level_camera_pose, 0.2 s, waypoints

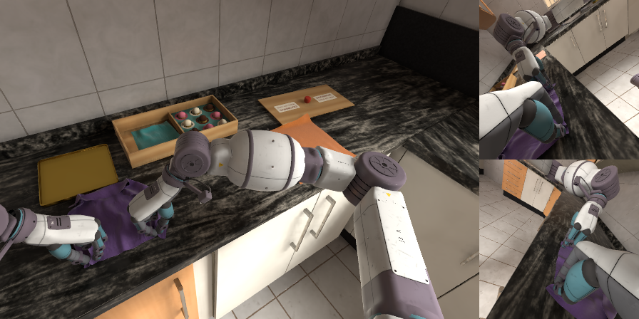R -176 643 382, 0 100 0, -92 0 -38, 0, tips 22 51 151, 26 65 152, 9 56 78. L -315 641 302, -1 100 1, -86 0 -52, 0, tips 21 -46 154, 24 -71 156, 9 -54 93. Base. Camera 662, 5 70 72, 100 -7 0
R456661346500600500408500462000t500500500i500500500m500500500 L421660326499600501414500448000t500500500i500500500m500500500 B500500500

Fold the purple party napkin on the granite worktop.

R456661345500600500407500462000t501510496i501491496m500500501 L421661326499600501414500449001t502481493i503518493m500501496
